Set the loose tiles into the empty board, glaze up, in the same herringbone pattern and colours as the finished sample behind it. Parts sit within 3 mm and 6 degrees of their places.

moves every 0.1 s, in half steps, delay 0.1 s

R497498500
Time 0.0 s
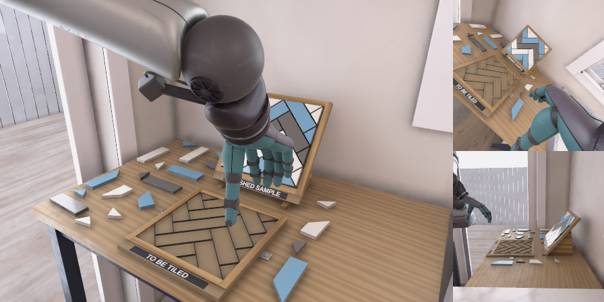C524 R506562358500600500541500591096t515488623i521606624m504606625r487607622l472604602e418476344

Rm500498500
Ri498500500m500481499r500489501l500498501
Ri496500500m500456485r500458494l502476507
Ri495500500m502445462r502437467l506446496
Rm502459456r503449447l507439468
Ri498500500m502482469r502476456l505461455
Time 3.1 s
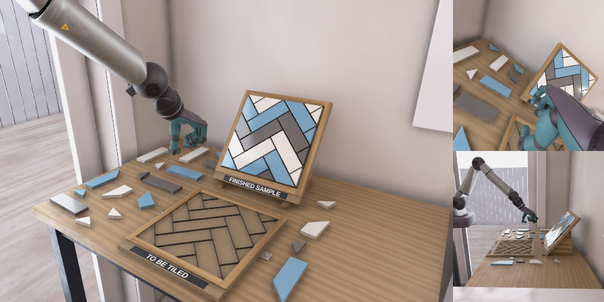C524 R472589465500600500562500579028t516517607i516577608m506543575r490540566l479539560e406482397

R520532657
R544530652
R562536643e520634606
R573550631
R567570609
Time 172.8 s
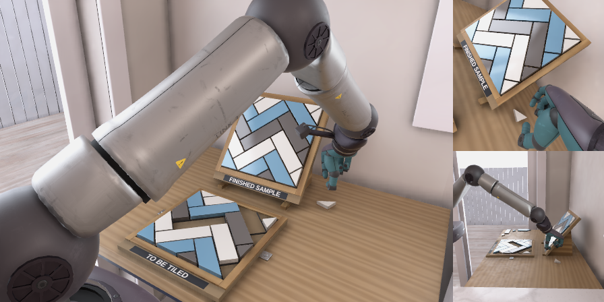C524 R563607445499600499509501600021t516522606i517571607m506544574r490540566l479539559e517508358

R509562509
R503536502
R500518500501500498500
hold
hold
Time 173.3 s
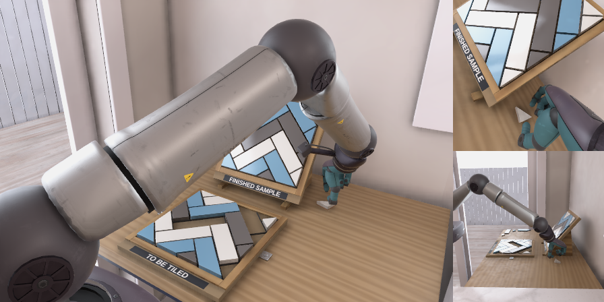C524 R565615446500600500509500600021t516522606i517572607m506544574r490540566l479539559e520515360

hold
hold
hold
hold
R497496498
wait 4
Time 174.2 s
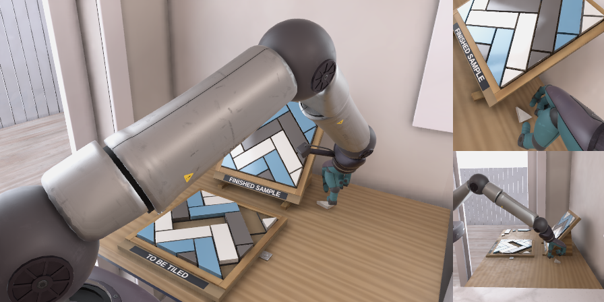C524 R564615446500600500509500600021t516522606i517572607m506544574r490540566l479539559e520515360

R498508499
R498516499
R498526499
R498528499
R498524499
R498518499
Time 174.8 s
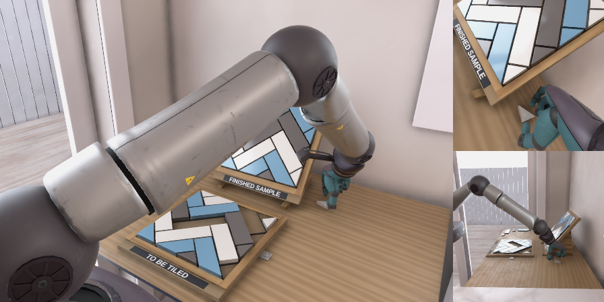C524 R564619446500600500509500600021t516522606i517572607m506544574r490540566l479539559e521517361

R500510497
hold
hold
hold
Rt501505500i501495500
hold
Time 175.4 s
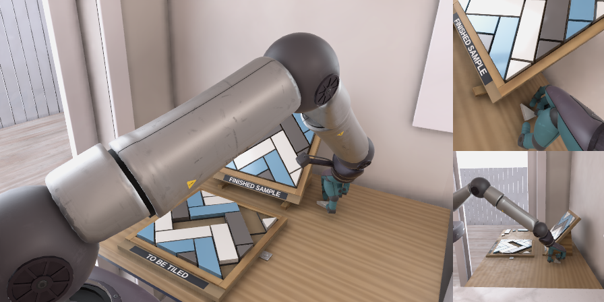C524 R565621446500600500509500600021t516522606i517572607m506544574r490540566l479539559e521519361

Ri500495500
Ri500495500
Rt500501500i500495500
Rt500502500i500495500
Rt500503500i500495500
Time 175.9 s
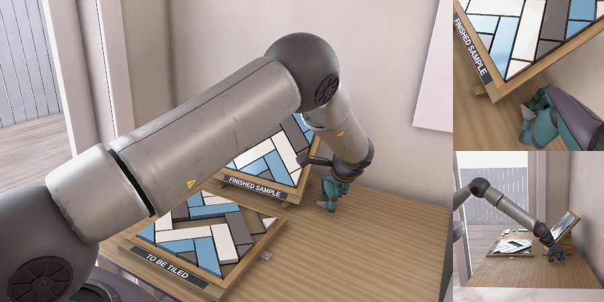C524 R565621446500600500509500600012t517527606i518564608m506544574r490540566l479539559e521519361

Rt500501499i500499499
R498498499t500502499i500497498m500500497r500500497l500500498
R498496499i501497498l501500497
R498488499t500504499i501495499m500500497r500500497
R498478499m500500497r500500497l501501498
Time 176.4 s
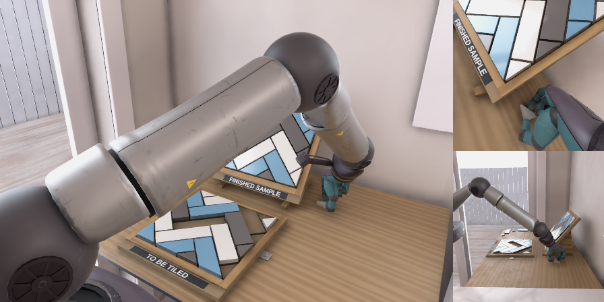C524 R565621446500600500509500600011t517527607i518563608m506544571r490540564l479539557e521518361

R497468498
R495458494500504500500t500503498i501495497m500500497r500501497l500501498
R490454486500506500500
R484454471500514500500
R474460454500522500500
